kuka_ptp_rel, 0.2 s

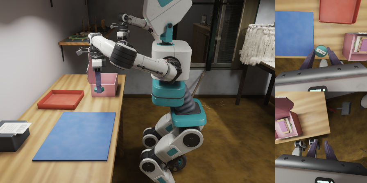R joints 141 62 -111 110 -60 105 -118, 363 -307 990, 0 0 -100, -25 -97 0, 30. L joints 124 46 -107 107 -66 92 -107, 417 210 924, 0 1 -100, 27 -96 -1, 53. Torso joints 217. Base. Camera 119 1189 1351, 8 -91 -40, -100 -9 0

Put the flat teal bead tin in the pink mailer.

L: PTP_REL {A1 -1.27, A2 -7.33, A3 1.37, A4 -2.36, A5 1.12, A6 -2.30, A7 2.85}
L: GRIP(50.3)
